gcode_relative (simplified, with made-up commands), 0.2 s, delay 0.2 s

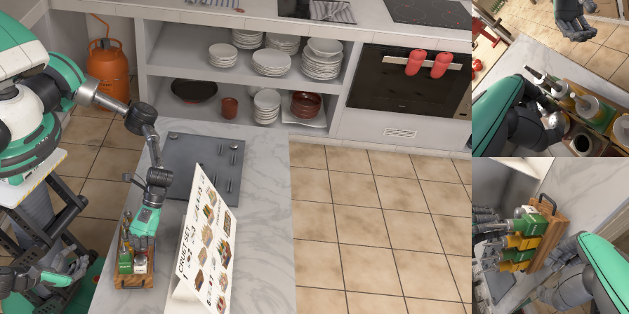R 322 -194 139, -2 100 -7, 68 -4 -74, 30, tips 15 24 125, 21 70 125, 4 69 125, -12 70 122, -28 72 109. L 461 -82 125, 0 1 -100, 5 100 1, 13, tips 16 -27 125, 15 -65 125, 6 -44 74, -10 -40 66, -21 -39 59. Base. Camera 917 -818 1232, -19 73 -66, 94 32 9

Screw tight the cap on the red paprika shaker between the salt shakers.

T1 G91 G1 X0.0 Y0.0 Z0.0 A0.0 B0.0 C0.0 S30.3
T2 G91 G1 X1.2 Y0.9 Z8.1 A0.2 B0.0 C1.0 S15.2
T2 M100 (thumb) -0.7 1.9 -0.1
T2 M100 (index) 0.1 -1.2 0.1
